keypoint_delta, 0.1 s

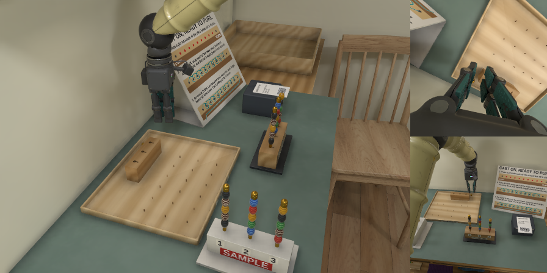R -115 517 861, 1 100 -1, -10 -1 -100, 20. Base. Camera 1443, 0 57 82, 100 0 0

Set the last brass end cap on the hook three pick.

R453521504503500501488501504 B500500500
